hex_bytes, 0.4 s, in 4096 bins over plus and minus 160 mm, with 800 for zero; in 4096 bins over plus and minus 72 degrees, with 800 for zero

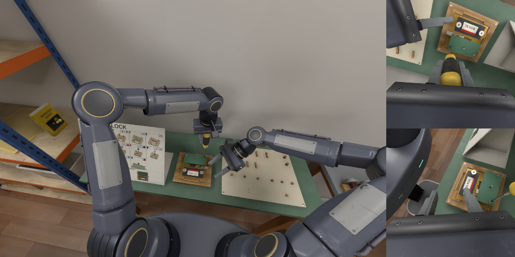R 91 574 285, -68 70 -21, -30 0 95, 52. L 57 516 394, 0 100 0, -100 0 -9, 29. Base. Camera 1590, 0 74 67, 100 0 0

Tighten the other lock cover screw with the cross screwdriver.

80080080080080080086780B7FA7C680280058BFFF800800800
